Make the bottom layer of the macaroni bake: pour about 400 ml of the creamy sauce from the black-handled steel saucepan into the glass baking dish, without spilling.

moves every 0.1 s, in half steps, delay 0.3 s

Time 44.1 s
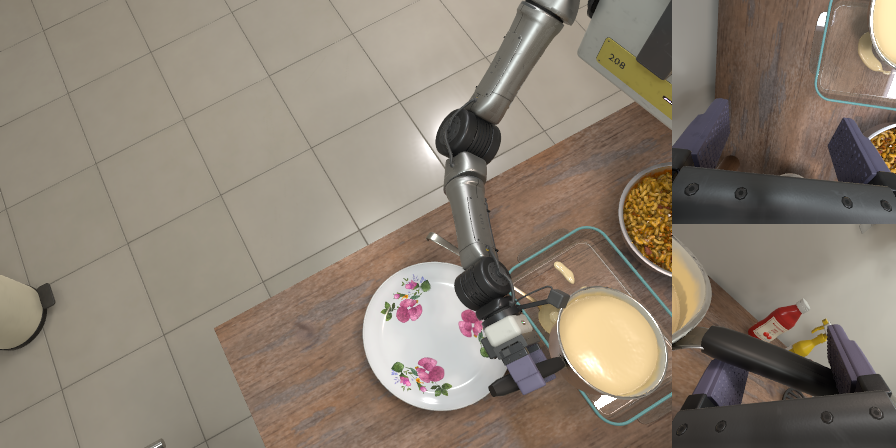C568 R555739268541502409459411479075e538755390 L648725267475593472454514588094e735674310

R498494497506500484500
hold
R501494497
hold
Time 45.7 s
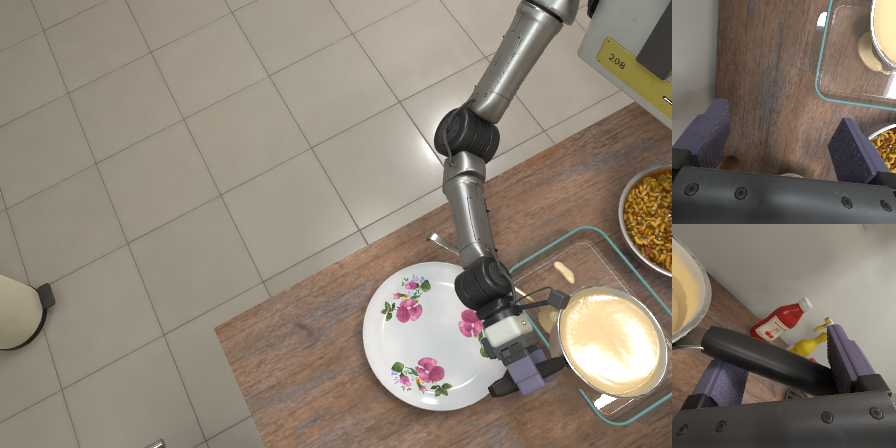C568 R555739268541504409458412477075e537754390 L648725267475593472454514588094e735674310

hold
R501488497504500488500e506504498
R503482498503500493500e502500499
R508474502501500497500
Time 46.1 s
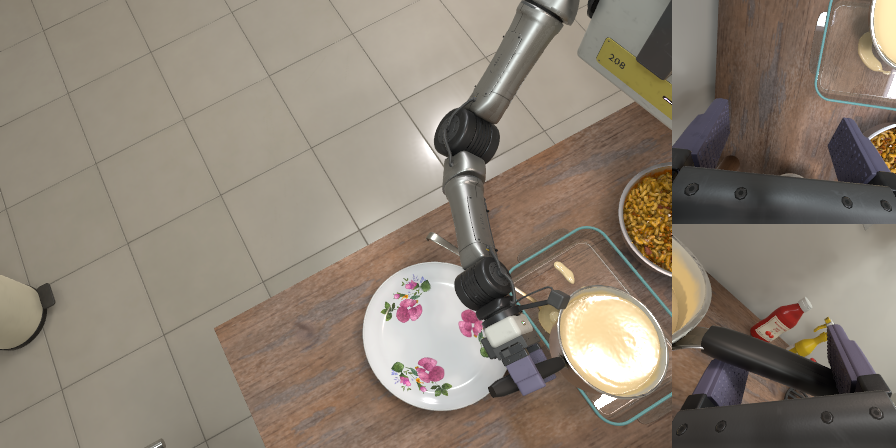C568 R555739268541504409458412477075e537754390 L648725267475593472454514588094e735674310

R511468502498500501500
R515462504498498504500
R519454506496500508500
R523452509496500508500
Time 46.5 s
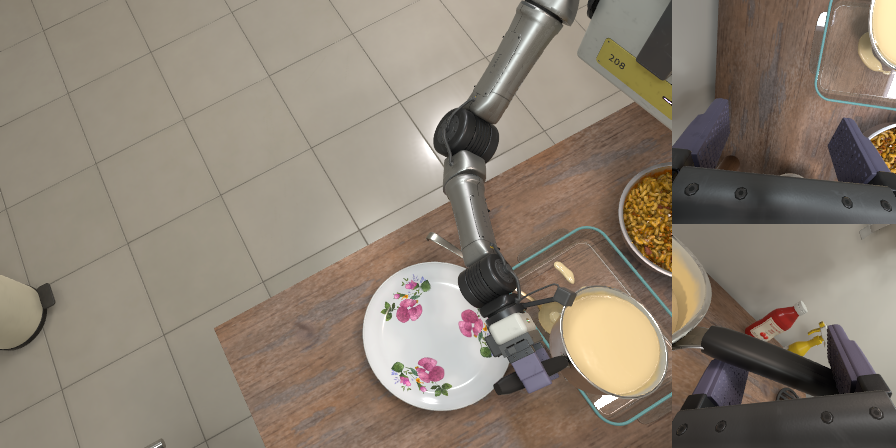C568 R557736268540504408464409480075e537754389 L648725267475593472454514588094e735674310

R524456507496500508500
R524460507496498508500
R522464507497500507500
R519470506498500501500e501496497
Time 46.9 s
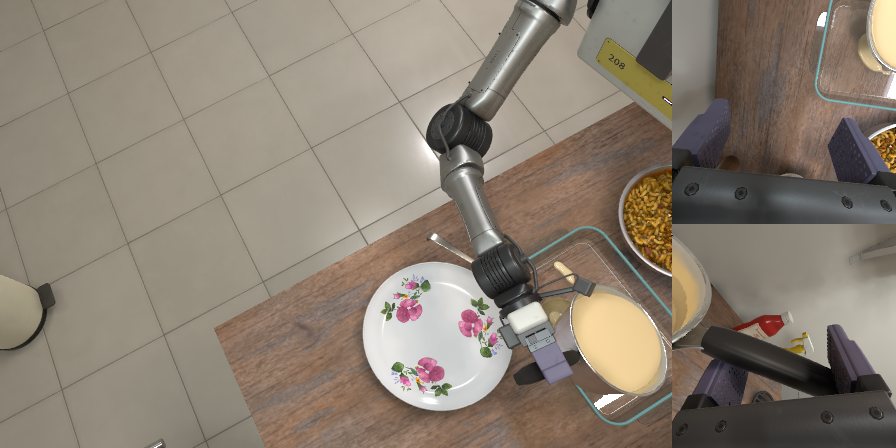C568 R560729270539504408478404486075e533750390 L648725267475593472454514588094e735674310

R513476505501500497500e503500498
R508486502e505502497
R503490498502500492500e503502498
R501492497502500492500e504504499
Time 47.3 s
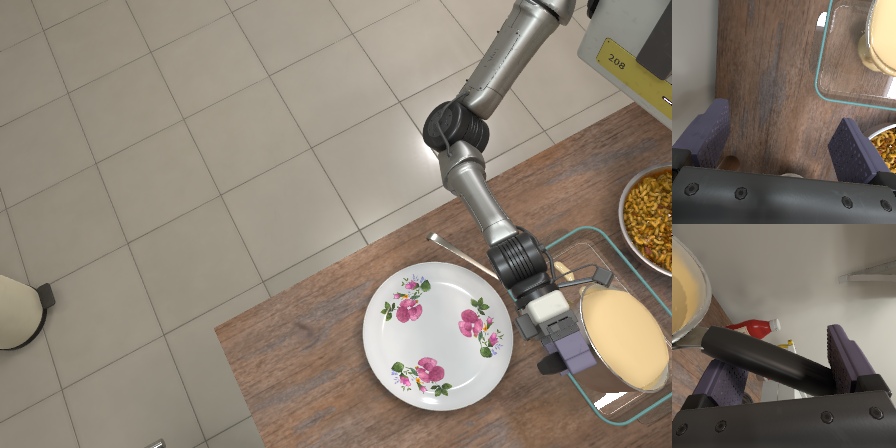C568 R566722272539505408492401492075e532748389 L648725267475593472454514588094e735674310

R502492499e504502499
R502490499e504502499
R502492499502500492500e504504499
R502492499e504504499
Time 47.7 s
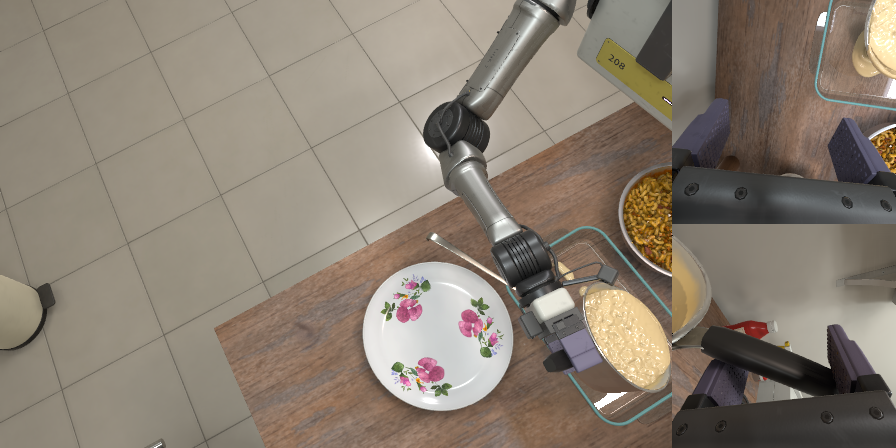C568 R567721272539505408494400492075e532748389 L648725267475593472454514588094e735674310

R502492499503500493500e503502501
Re503502501
R502492499
Re504504499
